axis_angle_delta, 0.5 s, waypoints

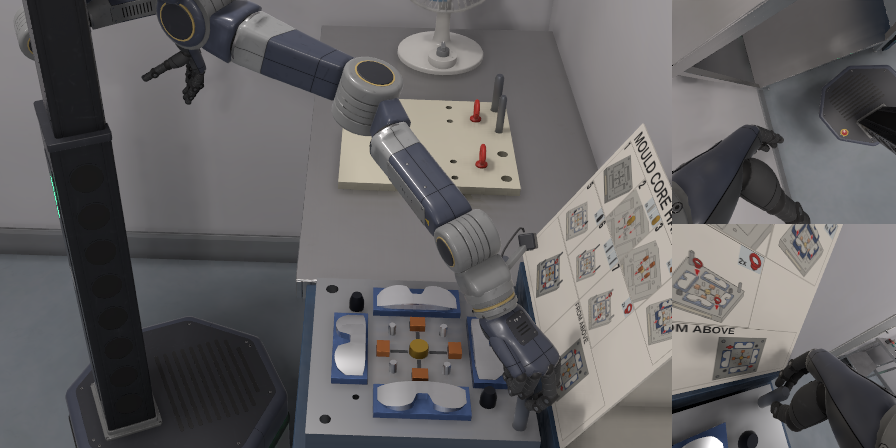R 340 -833 119, 0 -3 -100, 35 -94 3, 19, tips 15 29 125, 24 63 125, 6 63 125, -10 43 56, -22 42 51. L 116 256 63, -67 14 -73, -75 -9 66, 96, tips 15 12 123, 21 -106 124, 4 -106 125, -13 -107 122, -28 -104 102. Base. Camera -244 -1524 1087, 31 72 -62, 92 -39 1

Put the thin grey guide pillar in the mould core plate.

right position: 2.8 5.1 5.3; rotation: -0.01 -0.02 1.00 4.9; gripper: 2.9; thumb: 0.0 -0.4 0.0; index: 0.0 0.5 0.0; middle: 0.0 0.6 0.0; ring: 0.0 -0.3 0.8; little: 0.1 -0.4 0.6
left position: 0.0 0.1 0.0; rotation: -0.81 -0.59 0.05 0.1
base: 0.0 0.0 0.0
